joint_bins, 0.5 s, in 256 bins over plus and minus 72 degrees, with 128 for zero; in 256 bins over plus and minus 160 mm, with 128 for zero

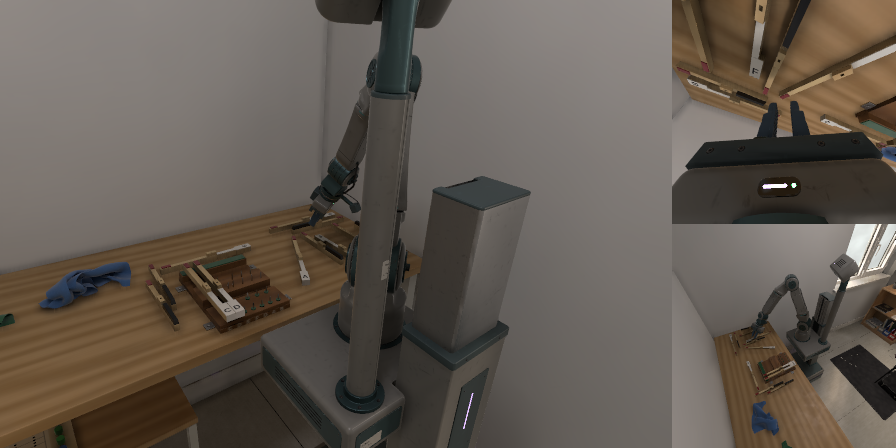R joints 51 16 26 131 50 10 75, 495 -157 116, 51 3 -86, -44 87 -23, 18. Torso joints 450. Base. Camera -475 560 649, 70 -58 -41, -62 -78 5

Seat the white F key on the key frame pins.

134 127 117 127 114 139 165 41 128 128 128 128
